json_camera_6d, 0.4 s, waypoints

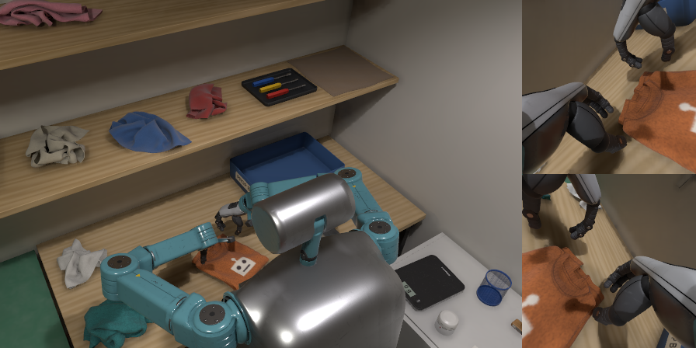R -110 196 1664, -4 76 65, -92 -28 28, 41, tips 16 19 124, 21 74 125, 4 77 125. L -205 265 1565, -3 76 64, 45 59 -67, 48, tips 15 -15 125, 21 -78 126, 4 -78 126. Base. Camera 1311, 4 -76 -65
{"right": {"position": [-0.110, 0.196, 1.664], "rotation": [-0.395, 0.585, -0.709, -0.918, -0.281, 0.280], "gripper": 0.041, "thumb": [0.016, 0.019, 0.124], "index": [0.021, 0.074, 0.125], "middle": [0.004, 0.077, 0.125]}, "left": {"position": [-0.205, 0.265, 1.565], "rotation": [0.893, -0.266, 0.364, 0.450, 0.587, -0.673], "gripper": 0.048, "thumb": [0.015, -0.015, 0.125], "index": [0.021, -0.078, 0.126], "middle": [0.004, -0.078, 0.126]}, "base": [0.000, 0.000, 0.000]}

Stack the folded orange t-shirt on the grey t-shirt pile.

{"right": {"position": [-0.118, 0.221, 1.682], "rotation": [-0.394, 0.587, -0.707, -0.919, -0.247, 0.307], "gripper": 0.048, "thumb": [0.016, 0.016, 0.124], "index": [0.021, 0.078, 0.125], "middle": [0.004, 0.079, 0.125]}, "left": {"position": [-0.196, 0.284, 1.603], "rotation": [0.785, -0.380, 0.490, 0.620, 0.493, -0.611], "gripper": 0.048, "thumb": [0.015, -0.015, 0.125], "index": [0.021, -0.078, 0.126], "middle": [0.004, -0.078, 0.126]}, "base": [0.000, 0.000, 0.000]}
